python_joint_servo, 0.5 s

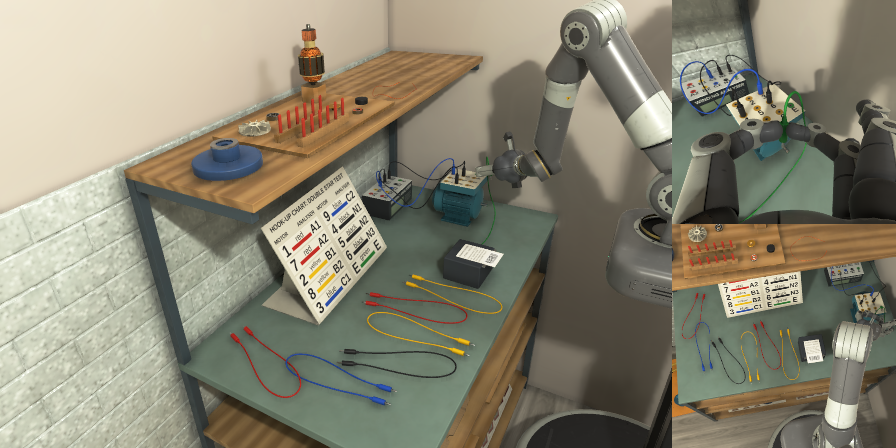R joints 11 33 -21 136 25 -58 116, 557 -352 210, 67 -60 -43, -67 -74 0, 3, tips 0 -14 158, 30 101 173, 0 13 160, -30 102 173. Torso joints 848. Base. Camera 160 1200 910, 47 -73 -49, -86 -51 -6
arm.servo_j([0.193, 0.582, -0.360, 2.366, 0.433, -1.010, 2.017])
arm.gripper.move(0.003)
arm.move_thumb(0.000, -0.014, 0.158)
arm.move_index(0.030, 0.101, 0.173)
arm.move_middle(0.000, 0.013, 0.160)
arm.move_ring(-0.030, 0.102, 0.173)
torso.move(0.848)
base.move(0.000, 0.000, 0.000)

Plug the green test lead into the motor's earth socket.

arm.servo_j([0.320, 0.867, -0.311, 2.154, 0.653, -1.584, 2.229])
arm.gripper.move(0.000)
arm.move_thumb(0.000, 0.002, 0.148)
arm.move_index(0.030, 0.097, 0.175)
arm.move_middle(0.000, -0.013, 0.141)
arm.move_ring(-0.030, 0.097, 0.175)
